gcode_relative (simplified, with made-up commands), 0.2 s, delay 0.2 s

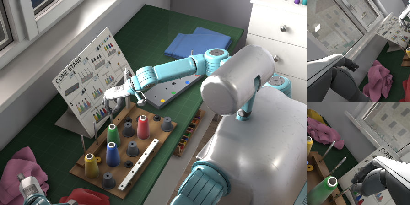R 646 -34 885, 17 10 -98, 85 49 20, 0, tips 15 40 124, 24 53 125, 6 53 126. L 515 460 996, 34 -14 -93, -88 31 -36, 96, tips 15 12 123, 21 -106 124, 4 -106 125. Base. Camera -173 812 2034, 43 -59 -69, -81 -59 0

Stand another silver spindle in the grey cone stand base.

T1 G91 G1 X0.1 Y0.2 Z11.9
